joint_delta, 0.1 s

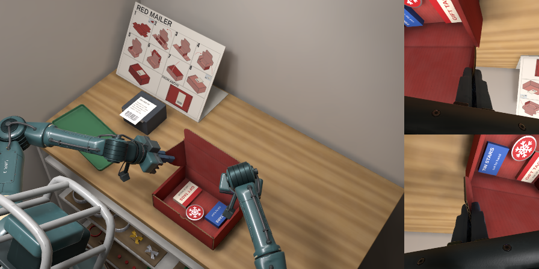R joints 101 36 -84 89 87 -83 27, 564 -134 963, 35 15 -92, -45 89 -2, 2. L joints 98 50 -93 116 57 -56 53, 549 124 935, 71 -30 -64, 42 91 4, 3. Torso joints 261. Base. Camera -123 -514 2141, 51 39 -76, 62 -78 1

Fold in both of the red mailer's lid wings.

R505499490536463497625501 L502461486525410413656501 B500500500
